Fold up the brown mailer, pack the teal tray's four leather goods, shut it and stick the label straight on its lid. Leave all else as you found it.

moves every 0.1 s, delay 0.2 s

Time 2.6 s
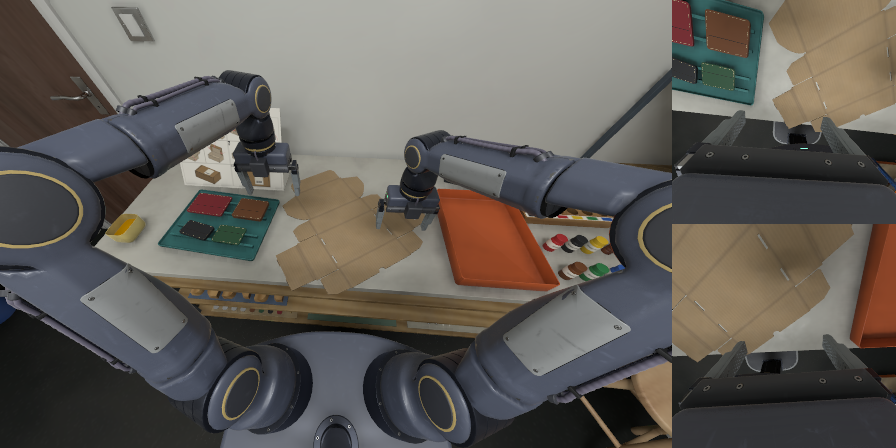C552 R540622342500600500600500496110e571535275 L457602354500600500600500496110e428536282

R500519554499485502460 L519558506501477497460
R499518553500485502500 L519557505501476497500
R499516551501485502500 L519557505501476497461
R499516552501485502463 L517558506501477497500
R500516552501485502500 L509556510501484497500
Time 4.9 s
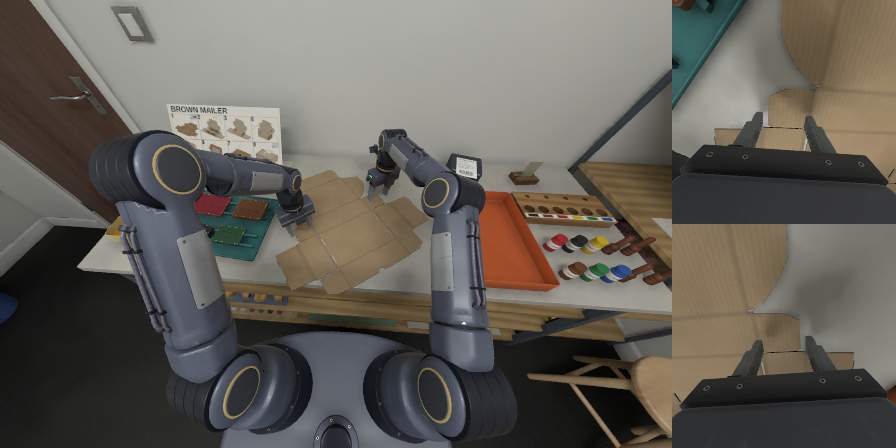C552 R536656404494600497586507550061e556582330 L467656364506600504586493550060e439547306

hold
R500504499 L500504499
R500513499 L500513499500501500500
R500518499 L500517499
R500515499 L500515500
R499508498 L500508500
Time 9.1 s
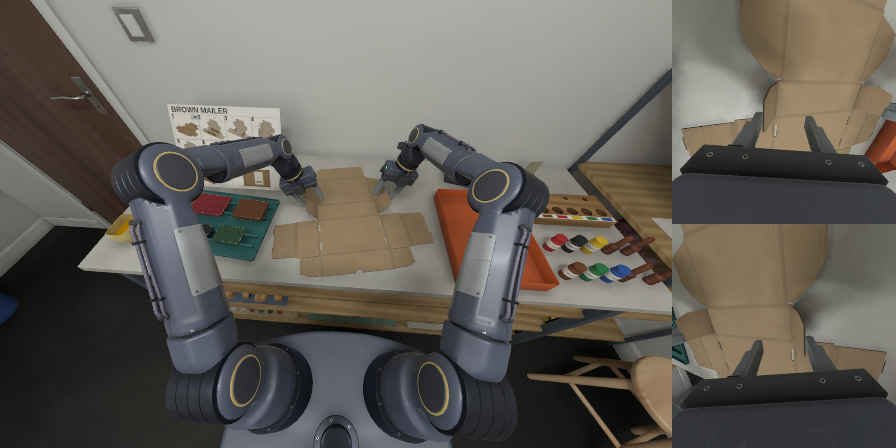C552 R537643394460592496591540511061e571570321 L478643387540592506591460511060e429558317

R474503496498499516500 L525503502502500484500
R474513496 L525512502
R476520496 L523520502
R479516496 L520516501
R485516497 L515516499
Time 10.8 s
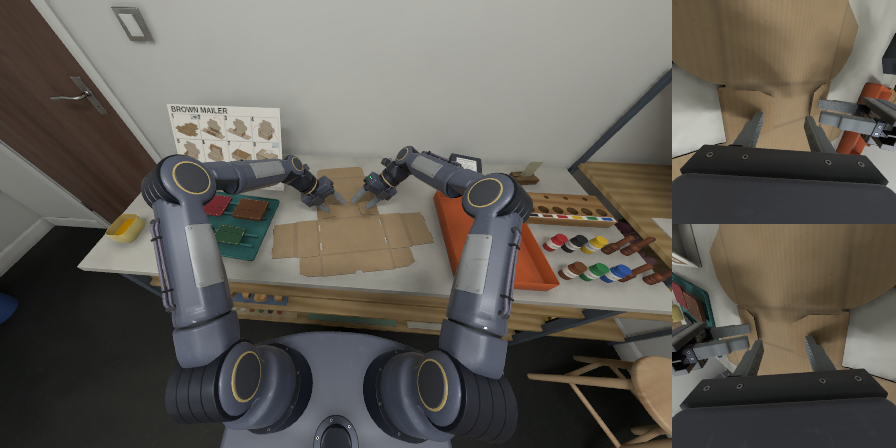C552 R518654392439579493578561510060e574579325 L497654389561579508578439509059e427570325

R528460475502501491500 L478460469499500509500
R534472470502500482500 L474473463498500518500e506460467
R538485470502500475500 L471486462497500525500
R537496471503500472500 L470496463496500528500
R537503468503500472500 L470502460497500529500
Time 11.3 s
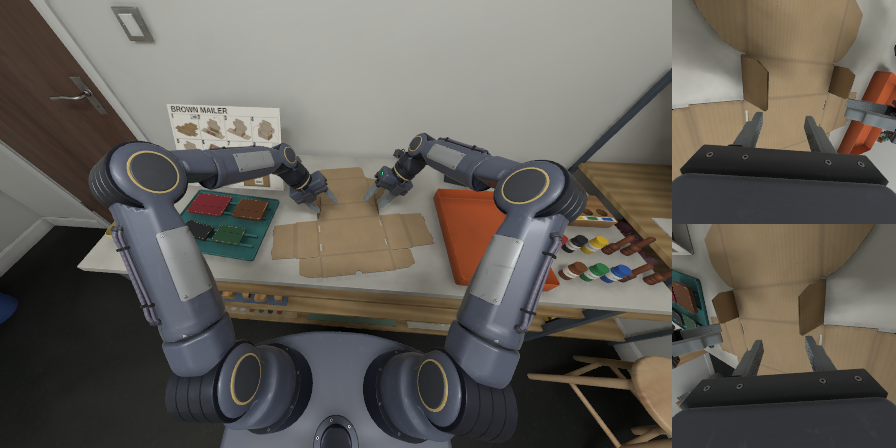C552 R530641381453588495588547511061e577564314 L488640376547588506587453510060e425555313

R536506463503500474500 L472506455497500527500
R528513458501500483500 L480513452498500518500
R521520454500499491500 L489521451499500509500
R516525453 L494525451
R514525454500500499500 L496525451
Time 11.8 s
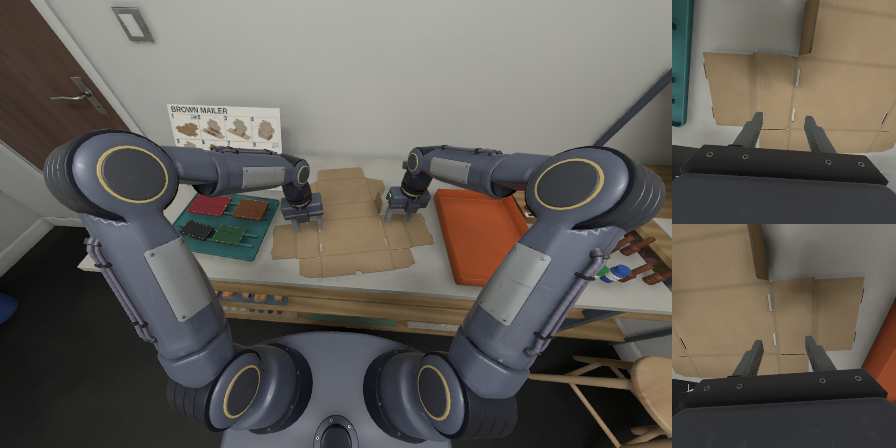C552 R547645363492600499599509512061e573548299 L475644354508600502599492512060e434542300

R510521461 L497521459
R508515472 L499515470
R504508485 L499508485
L499502494
hold
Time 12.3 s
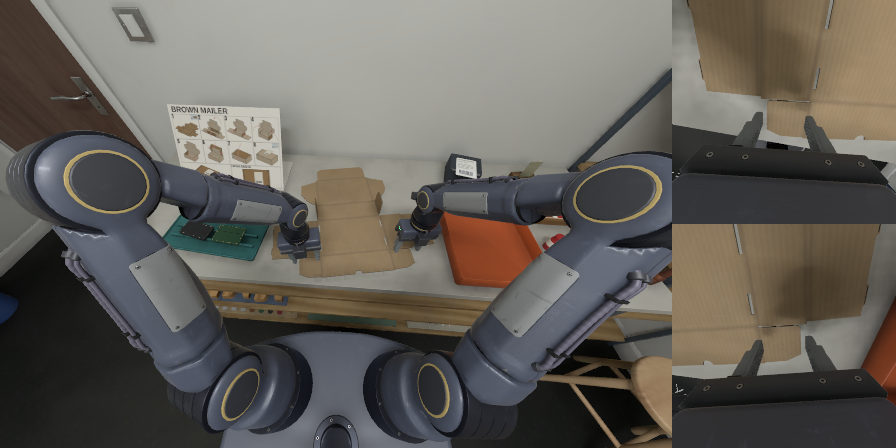C552 R553655344493600499599507512061e576543290 L474655334507600502599493511060e434539294

hold
R499508498 L500508499499500500500
R498516497 L501517499
R499516498 L501517499
R499510499 L501511499
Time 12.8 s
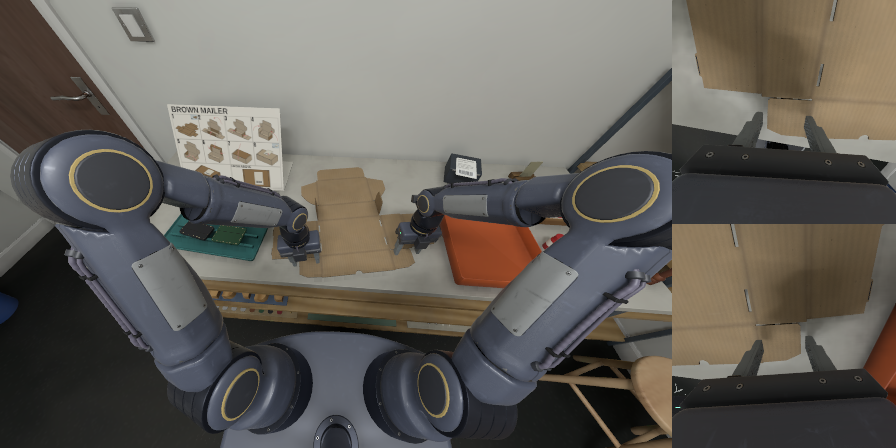C552 R553658343493600499599507512061e576543291 L474657334507600501599493512060e435539294

R497504499 L502504499
R496501499 L503501500
R494501499500500501500 L505501500
R493500498 L507500500
R494499498 L505499499
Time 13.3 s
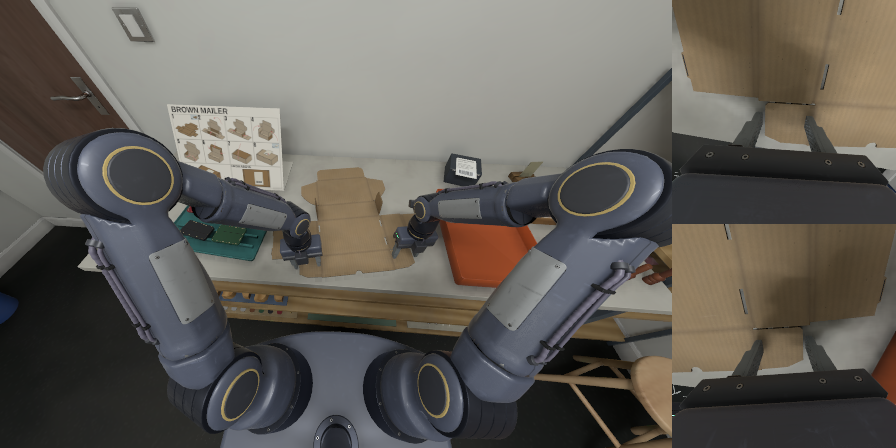C552 R553661343494600499599506512061e576545294 L475661334506600500599494512060e437541298

R495496499 L503496499
R495492499 L503492499
R494487499 L504488500
R493484498 L506484501
R491482498500500502500 L508482501501500498500
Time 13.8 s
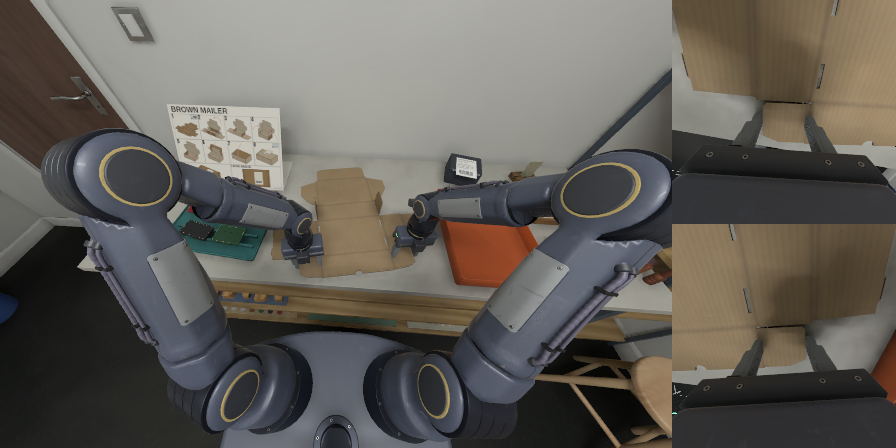C552 R552659343494600499599506512062e575544293 L476659333506600500599494512061e438541297

R488480498499500509500 L511480501501500491500
R487480498499500514500 L512480501502500485500
R490487498499500512500 L510486501502500488500
R493495499
hold
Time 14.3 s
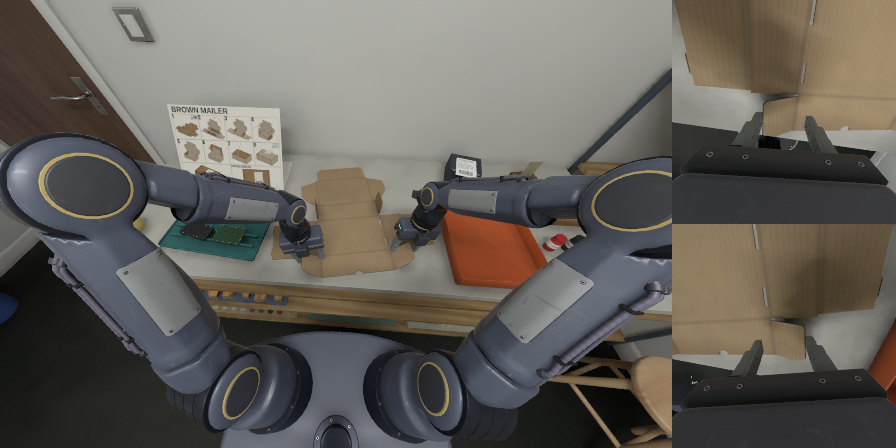C552 R549650342483599498598517511061e578542287 L479650334517599502598483512061e432539292

hold
R490492499499500510500 L509492500501501490500
R484485498498500518500 L515484501502501482500
R479482497498499522500 L521482501503500477500
R477485497498499523500 L522485502503500477500
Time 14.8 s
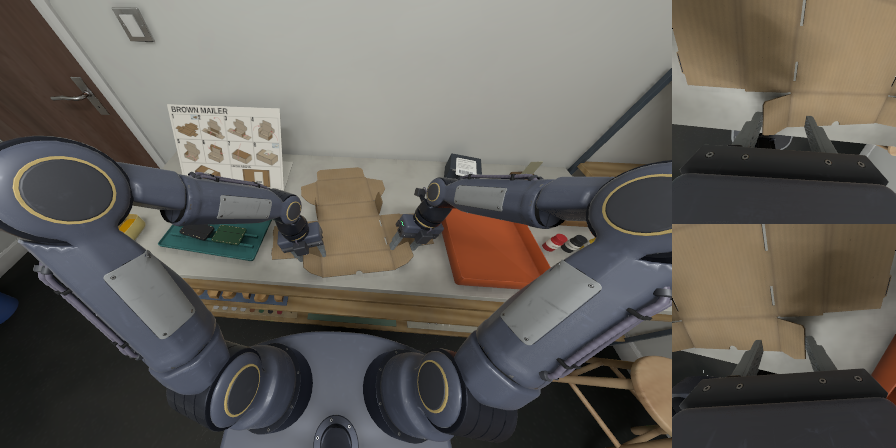C552 R547647342474597497596526511061e580542286 L480647334525597502596475512060e429538290

R475489497498500524500 L524490502503500476500
R475494497498500523500 L524495502503500477500
R474503496498500516500 L525504502502500485500
R473512496 L526512502
R475520497 L525519502
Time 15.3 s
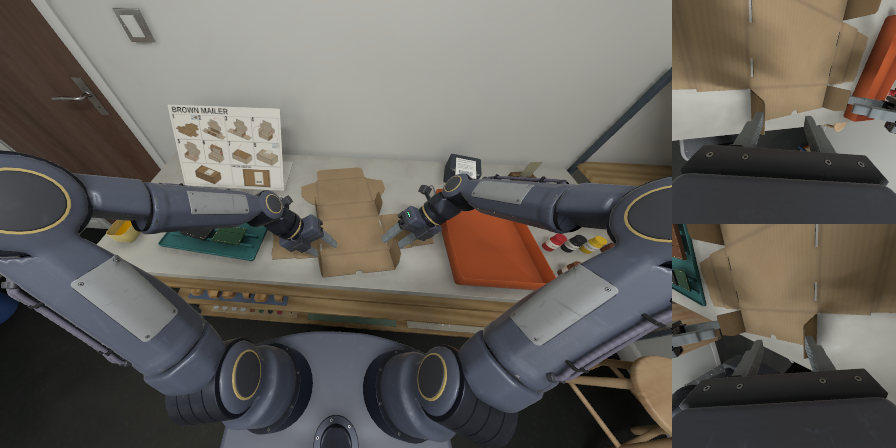C552 R537640342442581493580559509059e587545285 L491640336559581507580441510058e418541287

R479517497 L520517501500500498500
R484517496 L515517500
R489516498 L511516500
R492515498 L508514500
R494512499 L506512500
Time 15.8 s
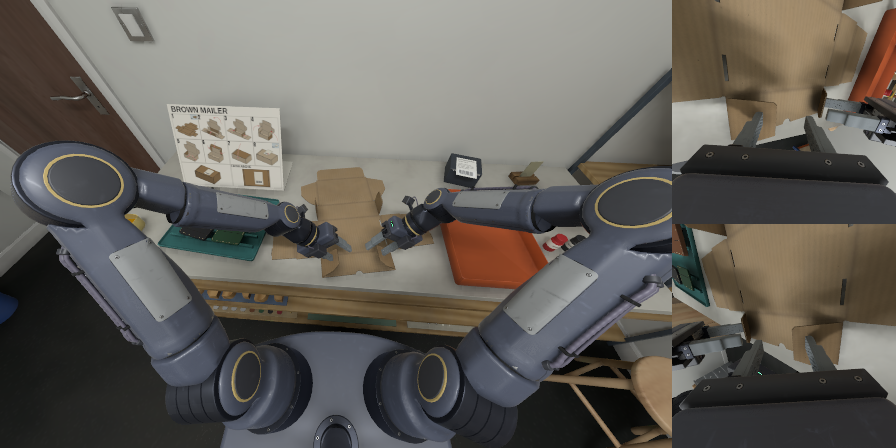C552 R526649340439579493578562509061e587549291 L501649337561579507578438509060e420547299

R496509499 L503509500
R498506499 L502507499
R499503499
R499503499 L501503499
hold
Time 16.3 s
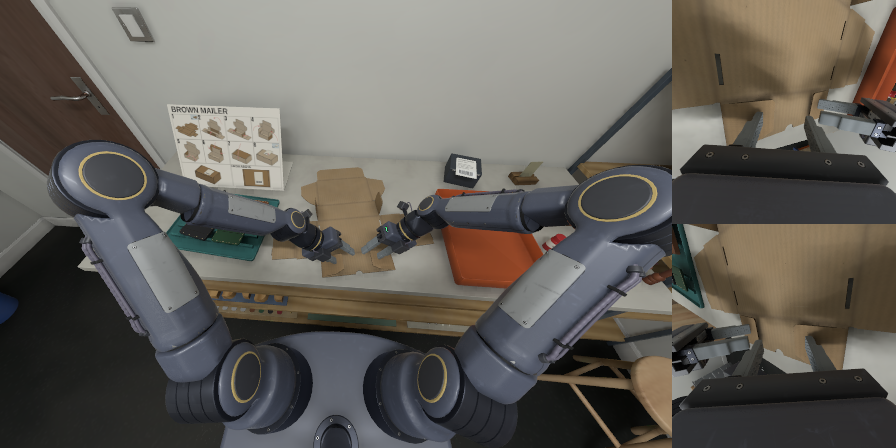C552 R524654340439579493578561509060e587552296 L503654337561579507578438509059e422550305

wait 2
R505482507 L493482507
R512464517500500499500 L484464514500500501500
R521458526502500492500 L472458520499500508500
R529468529502500484500e488489493 L464468522498501516500
R536482532502500477500 L458482524497501523500e516488488
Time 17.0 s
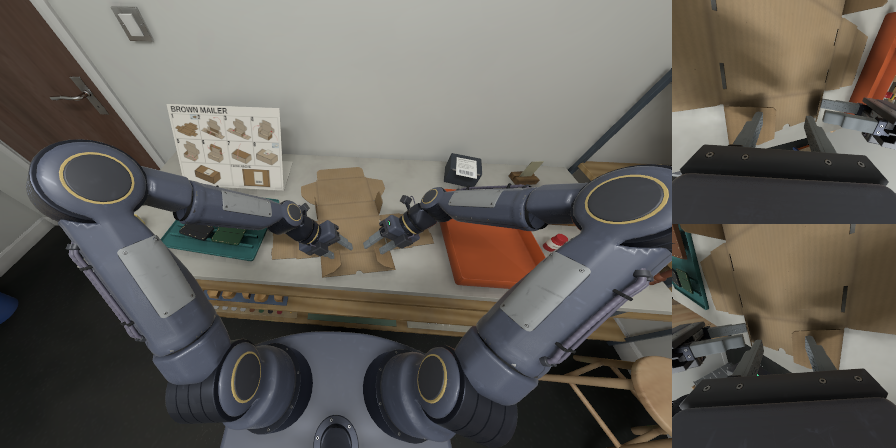C552 R526647343440579493579561509061e586549292 L500647340561579507579439510060e421546299

R540492533503500473500 L453493523497500528500
R543499533503500472500 L449499522497499529500
R547502532503500473500 L446502521498500528500
R548510526502500481500 L446509515498500519500
R549517519502500490500 L447517509499500510500
